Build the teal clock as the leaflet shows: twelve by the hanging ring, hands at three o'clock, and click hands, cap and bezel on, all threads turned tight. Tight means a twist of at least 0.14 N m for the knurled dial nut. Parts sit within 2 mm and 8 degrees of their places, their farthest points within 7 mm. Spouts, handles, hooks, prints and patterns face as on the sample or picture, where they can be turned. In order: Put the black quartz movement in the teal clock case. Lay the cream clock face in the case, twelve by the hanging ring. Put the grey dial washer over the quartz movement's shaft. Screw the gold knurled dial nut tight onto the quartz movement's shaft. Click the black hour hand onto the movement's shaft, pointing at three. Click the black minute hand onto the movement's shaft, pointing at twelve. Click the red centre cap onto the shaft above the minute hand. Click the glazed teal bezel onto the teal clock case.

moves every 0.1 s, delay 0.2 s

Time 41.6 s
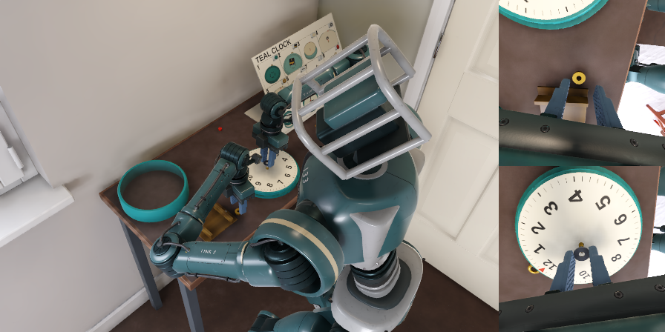C547 R514763498493599490567498426022e584696538 L491767457500600500557500418036e456728392

R500505500500493500500
R500502500500490500500
R501500500500489500500
R501500500500488500500
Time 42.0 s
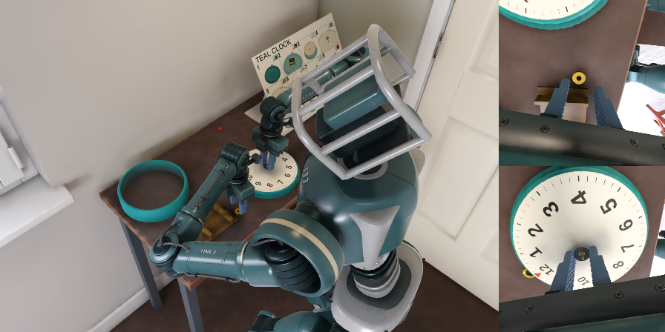C547 R514767498493599490572498431022e583697538 L491767457500600500557500418036e456728392

R500500500500488500500
R499501500500489500500
R500502500500489500500
R500502500500491500500
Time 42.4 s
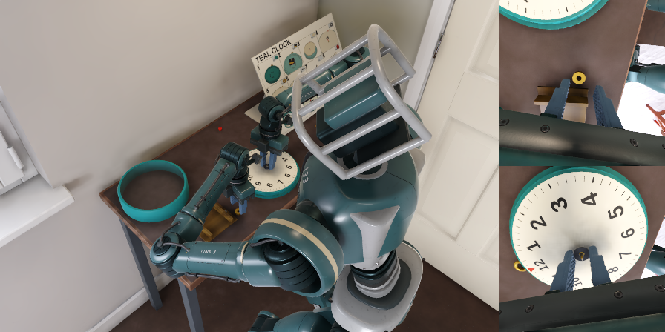C547 R514767498495599489583498445022e582697538 L491767457500600500557500418036e456728392

hold
hold
hold
R500502500
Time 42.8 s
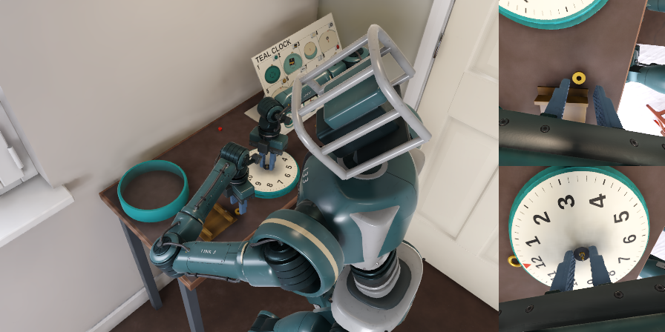C547 R514767498497599489588498453022e582698538 L491767457500600500557500418036e456728392

R500504500500500500512e499499500
Re499499500
R500501500
hold
hold
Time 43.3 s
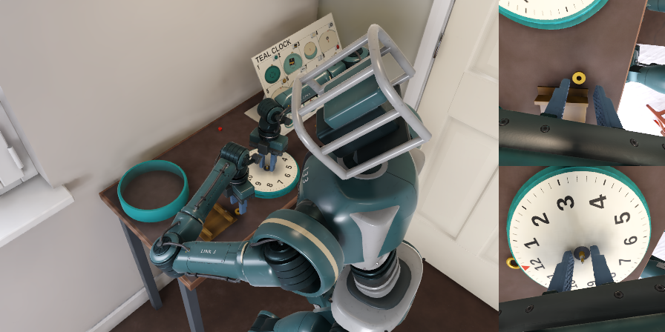C547 R514768498497599489588498453030e581698538 L491767457500600500557500418036e456728392

hold
R502495503499501501500 L499505502
R504490507498502502500 L499510505
R506490512495504504500 L500513504
R508493514493506506506 L500513502
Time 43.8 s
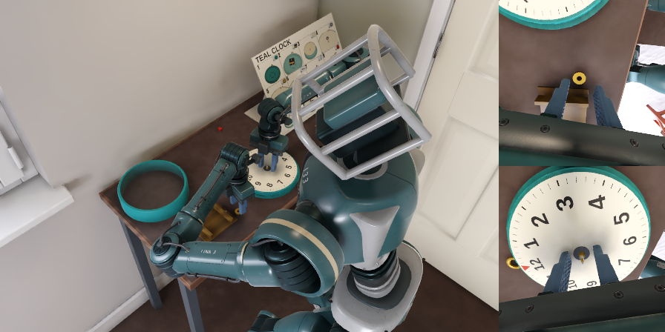C547 R515768499496599488588498453034e583697538 L491768457500600500557500418036e456728392

R511497514490508508500 L500512501e500501499
R513499512489509509500 L500511501500500500479
R515501511488510510500
R515501510488510510500 L500502500
